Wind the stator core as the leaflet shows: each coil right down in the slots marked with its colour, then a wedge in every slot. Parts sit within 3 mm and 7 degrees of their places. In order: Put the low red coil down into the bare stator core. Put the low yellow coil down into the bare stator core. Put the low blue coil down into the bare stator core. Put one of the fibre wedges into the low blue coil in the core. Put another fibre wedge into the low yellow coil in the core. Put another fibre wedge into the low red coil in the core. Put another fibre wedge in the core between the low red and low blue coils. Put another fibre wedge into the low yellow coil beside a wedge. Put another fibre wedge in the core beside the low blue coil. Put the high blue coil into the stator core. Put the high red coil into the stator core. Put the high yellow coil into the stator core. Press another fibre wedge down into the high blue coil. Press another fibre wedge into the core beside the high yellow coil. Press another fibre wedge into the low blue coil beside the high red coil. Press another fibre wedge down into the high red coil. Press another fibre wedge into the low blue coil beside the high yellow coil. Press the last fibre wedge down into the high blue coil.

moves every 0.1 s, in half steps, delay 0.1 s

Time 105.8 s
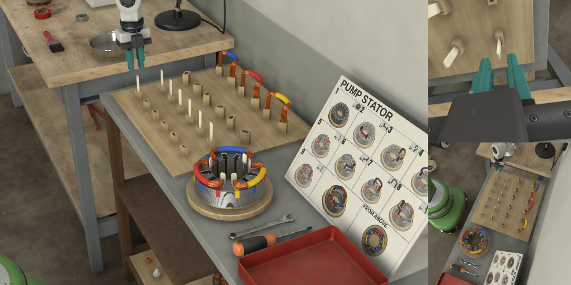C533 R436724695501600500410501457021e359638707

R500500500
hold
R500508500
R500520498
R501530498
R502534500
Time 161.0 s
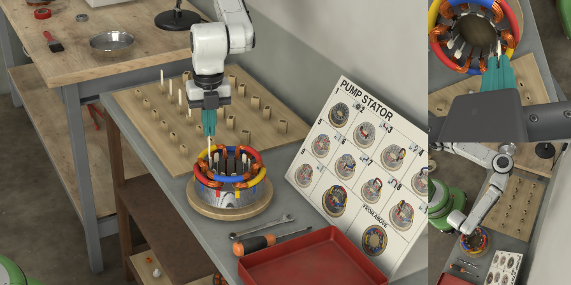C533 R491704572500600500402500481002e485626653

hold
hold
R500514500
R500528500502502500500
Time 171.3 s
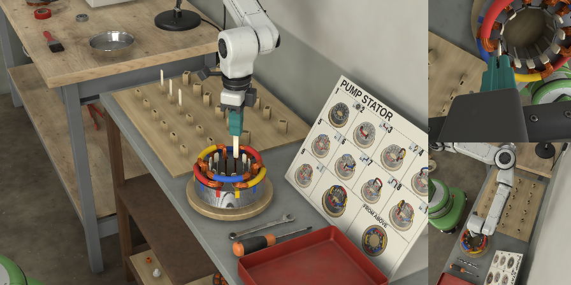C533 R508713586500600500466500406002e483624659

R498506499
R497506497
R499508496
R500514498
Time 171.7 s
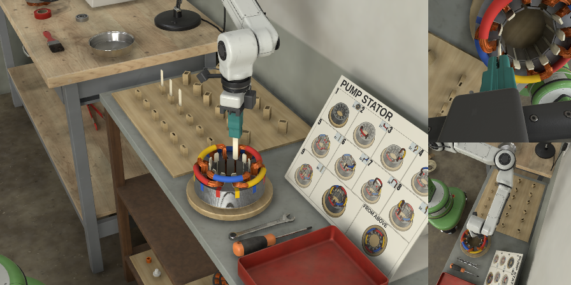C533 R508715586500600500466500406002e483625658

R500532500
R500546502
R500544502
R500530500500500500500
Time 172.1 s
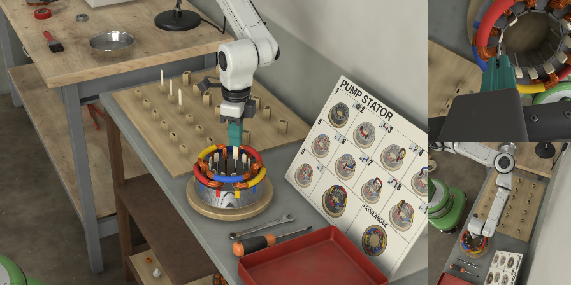C533 R508722586500600500466500406002e483629657

R498514500
R500504500
hold
hold
hold
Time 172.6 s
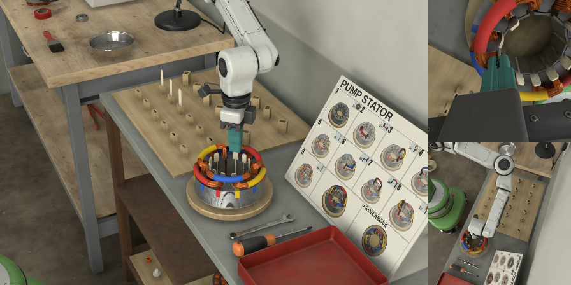C533 R508725586500600500466500406002e483632657

R500500500500500500519
hold
hold
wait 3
R501500506
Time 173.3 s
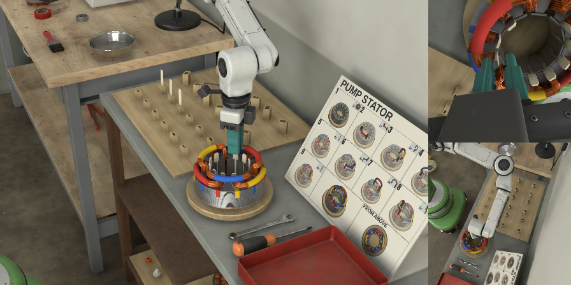C533 R507725585500600500466499406020e483632657

hold
hold
R501502506e491530513
Re484556518
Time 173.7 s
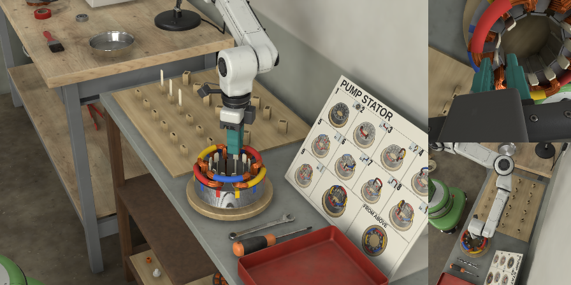C533 R507725585500600500466499406020e483632657

Re480570517
Re477570516
Re476572510
Re475570506
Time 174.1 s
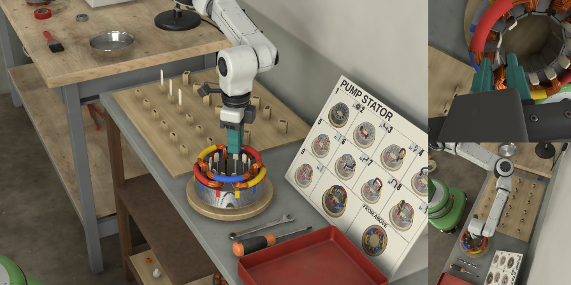C533 R508724585500600500466500406020e480645660

Re474570502
R499494506e479548505
R497478513
R484468537500504500500
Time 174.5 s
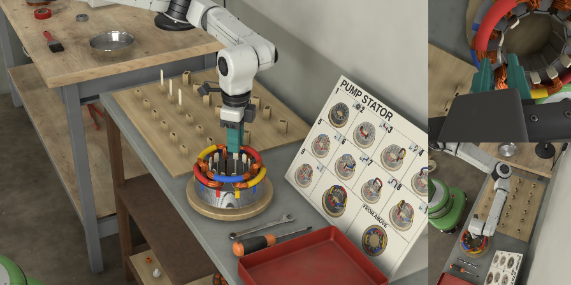C533 R508723587500600500466500406021e475657661

R466472572500508500500
R454486606500516500500
R446500622500526500500
R443508627500534502500
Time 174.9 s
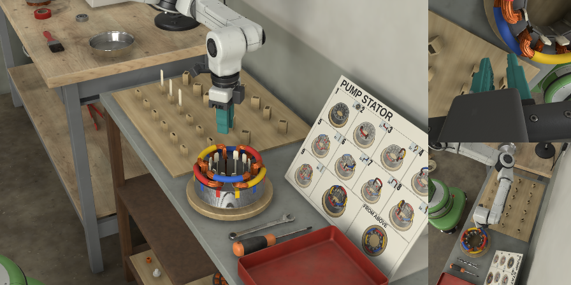C533 R500719603501600500458500409021e467656675

R441510630500538502500
R442510632500540502500
R442508632500542500500e386466588
R441508630500540500500e379460579
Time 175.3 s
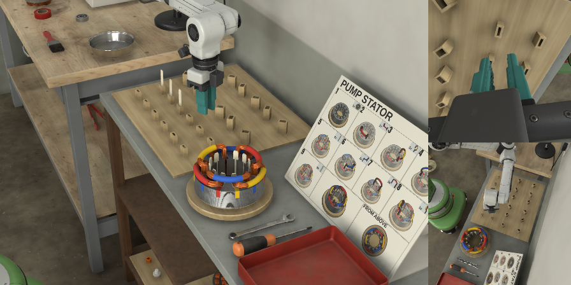C533 R488721630500600500435500424021e446654697

R441508630500540502500e380458564
R443510627500538502500e379458552
R446510624500536500500e382456541
R454508606500530500500
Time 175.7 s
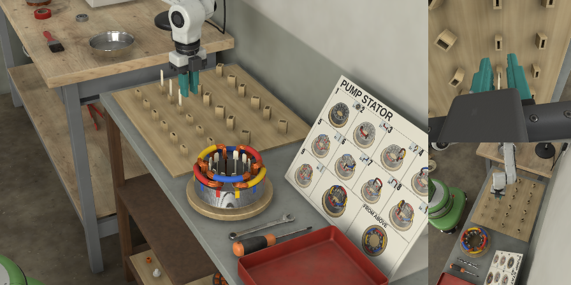C533 R476723657500600500416500445021e420645711

R465504576500520500500
R480502544500510500500
hold
hold
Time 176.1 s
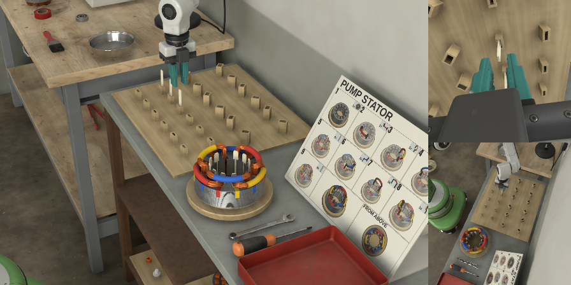C533 R469724672500600499410500457021e404640715

hold
R500502500
R500512500
R500524500
R500530500
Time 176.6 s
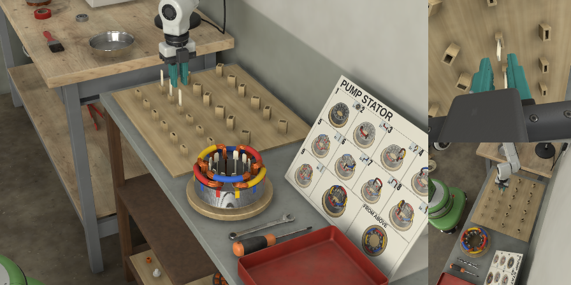C533 R469725672500600499410500456021e404640715

R500528500502500500500
R500518498
hold
hold
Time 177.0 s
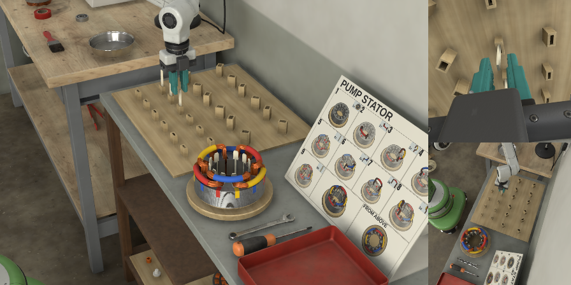C533 R469731672500600500410500456021e404644714

hold
R500500500500500500479
hold
hold
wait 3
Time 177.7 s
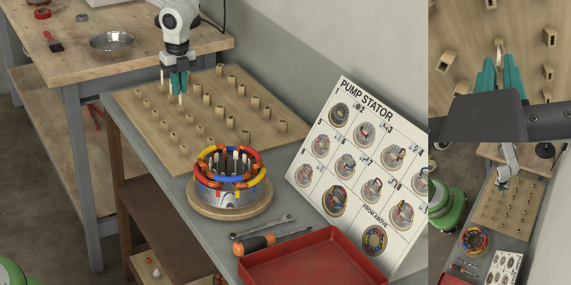C533 R469731672500600500410500456009e404644714

hold
hold
R500488500
R500468500
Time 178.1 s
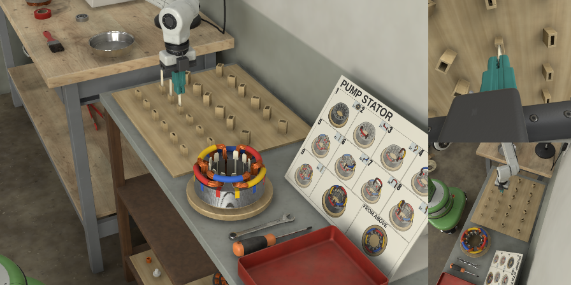C533 R469731672500600500410500456002e404644714

R500440500
R500414498
R508408482500502502500e503474505
R520418456500506502500e533486500
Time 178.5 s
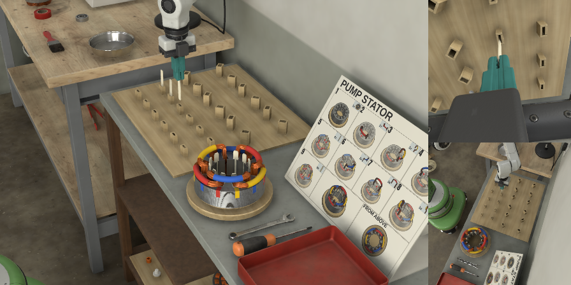C533 R470717671500600501410501456002e403637715

R535440425500512500500
R545458398500518500500
R551476382500524500500
R554486378498528500500e635506454
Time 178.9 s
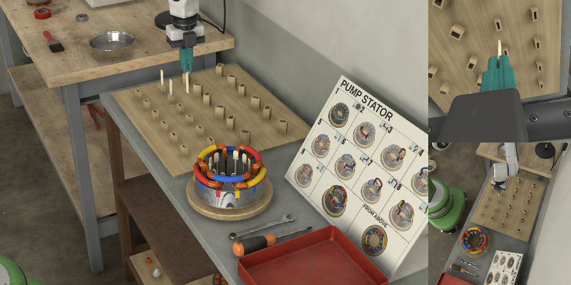C533 R478705654500600501406500466002e417635713

R554494378498530500500e634506442
R554498378500532500500e629510431
R554500376500532500500e623510421
R554500378500532498500e612506413
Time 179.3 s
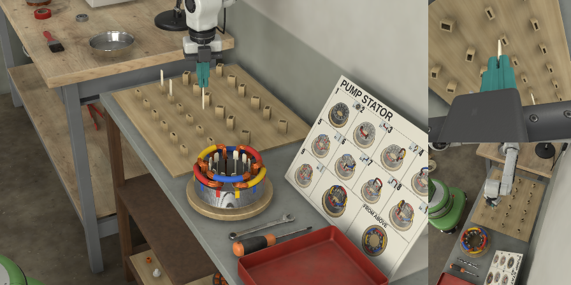C533 R489704629499600500401499488002e445637702

R554500378498532499500e603502407
R554500378498532499500
R554500378500530500500
R554500378500530500500
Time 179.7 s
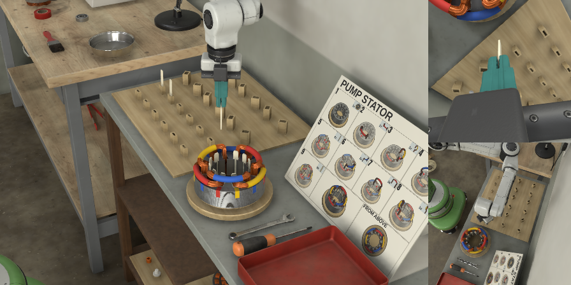C533 R501704603499600500401499511002e468638682

R553500380500528498500e564498390
R552500384498524499500e553492390
R546500400498518499500
R534500428500512498500
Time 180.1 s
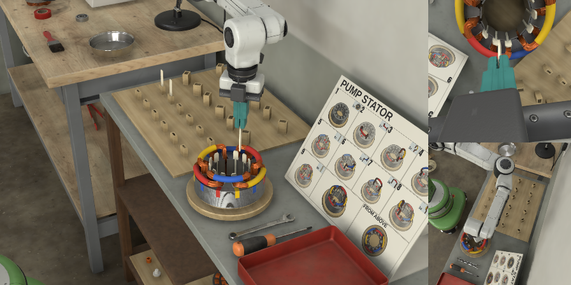C533 R512704578499600500404499529002e482638658

R519500460500508498500
R509500485
hold
R500498500
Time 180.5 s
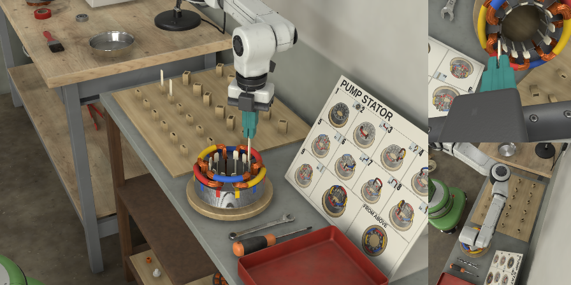C533 R515704570500600500406500534002e486638647

hold
R500502500
R500514502
R500528500
R500536500500500498500
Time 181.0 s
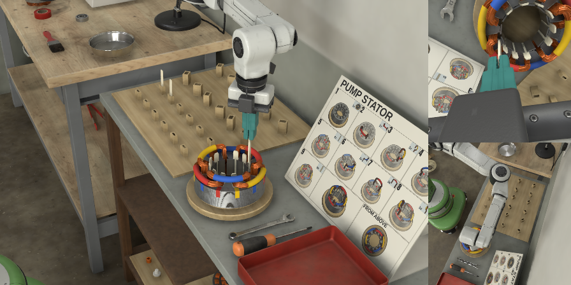C533 R515706570500600500406500534002e486639647

R500534500
R498526500
R500516500
hold
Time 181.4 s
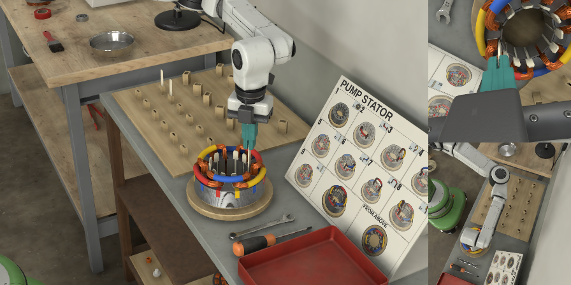C533 R515713570500600500406501534002e485643647

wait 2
R500502500
R500506500
R498506500
R496506501
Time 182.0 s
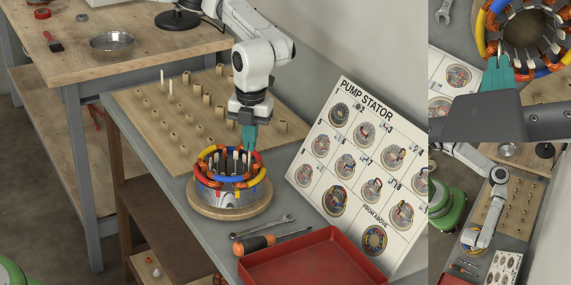C533 R516714570501600499406501534002e485644646

R496508501
R498516500
R500532500e499512494
R502546500e498518490
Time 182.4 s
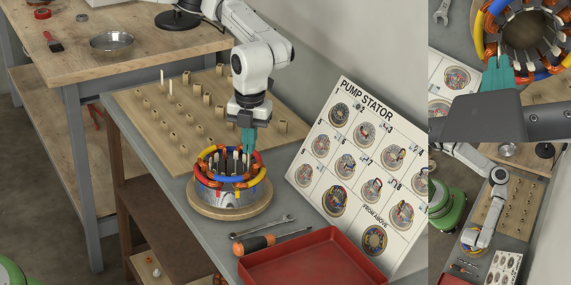C533 R515716570501600499406501534002e484645647

R502544500
R500530500
R500516500
R500504500
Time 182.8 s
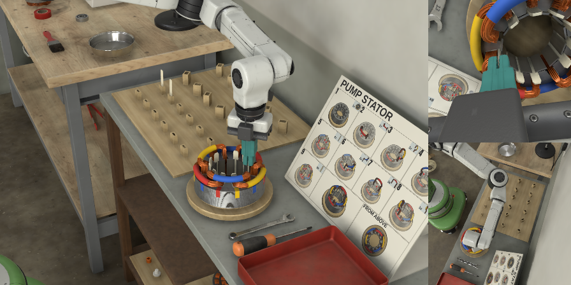C533 R515724570500600499406500534002e484649645

hold
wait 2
R500498500500500500519
hold
hold
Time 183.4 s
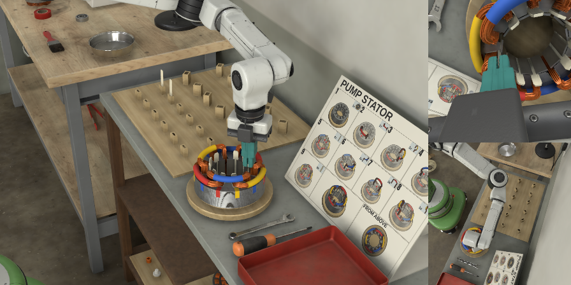C533 R515725570501600499406501534002e484649645

hold
hold
hold
R506494499
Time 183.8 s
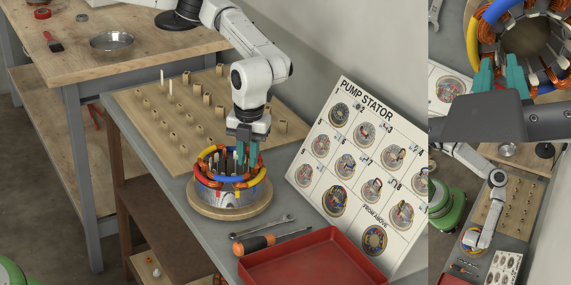C533 R514725571500600500406500534019e484649645

R505478503
R492468525500498498500
R474468560500496500500e486480567
R459480592500492500500e470484596
